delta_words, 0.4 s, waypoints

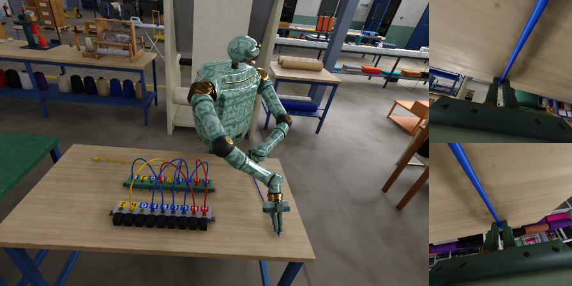R 356 846 615, 12 72 -68, 99 -3 14, 10. L 279 849 1096, -9 74 67, -99 1 -15, 11. Base. Camera 870, 5 56 83, 100 -9 0

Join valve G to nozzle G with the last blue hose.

R right 16 up 111 near 9 tipaway 15 cw 16 tipright 13 close 10 L right 11 up 88 near 23 tipnear 16 ccw 3 tipright 6 close 11 B500500500
